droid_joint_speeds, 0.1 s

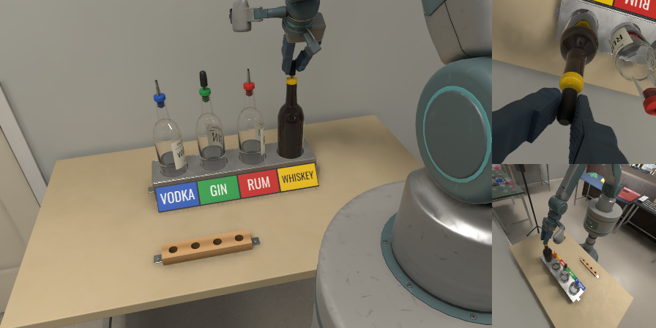R joints 0 39 104 -3 11 6, 684 -1 321, 44 -1 -90, 6 100 2, 16. Torso joints 364. Base. Camera -203 285 717, 79 -14 -60, -21 -98 -5

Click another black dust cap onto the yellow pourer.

[0.00, 0.00, 0.00, -0.04, 0.01, 0.04, 0.89, 0.000, 0.000, 0.000, 0.00]
